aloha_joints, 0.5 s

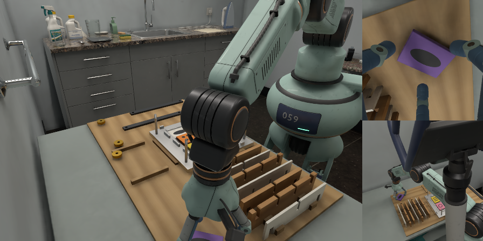R joints -4 63 52 -1 58 66, 656 51 48, 0 0 -100, 48 -88 0, 77, tips 0 -46 146, 40 23 147, -40 23 147. Torso joints 291. Base. Camera 900 217 446, -64 -61 -46, -69 73 -1
[-0.074, 1.102, 0.911, -0.010, 1.006, 1.147, 0.54, 0.000, -0.046, 0.146, 0.040, 0.023, 0.147, -0.040, 0.023, 0.147, 0.291, 0.000, 0.000, 0.000]

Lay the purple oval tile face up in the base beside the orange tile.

[-0.073, 1.141, 0.893, -0.010, 0.983, 1.146, 0.54, 0.000, -0.046, 0.146, 0.041, 0.023, 0.147, -0.040, 0.023, 0.147, 0.291, 0.000, 0.000, 0.000]
